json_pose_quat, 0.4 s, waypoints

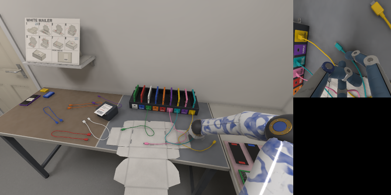R 609 -53 44, 57 -18 -80, -76 25 -60, 23, tips 0 28 103, 13 8 146, -13 8 147. Base. Camera 26 166 720, 79 13 -60, 17 -99 0
{"arm": {"position": [0.609, -0.053, 0.044], "rotation": [0.186, -0.557, 0.769, -0.253], "gripper": 0.023, "thumb": [0.000, 0.028, 0.103], "index": [0.013, 0.008, 0.146], "middle": [-0.013, 0.008, 0.147]}, "base": [0.000, 0.000, 0.000]}

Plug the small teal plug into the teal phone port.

{"arm": {"position": [0.636, -0.060, 0.016], "rotation": [0.169, -0.547, 0.784, -0.239], "thumb": [0.000, 0.028, 0.102], "index": [0.014, 0.008, 0.147], "middle": [-0.014, 0.007, 0.147]}}
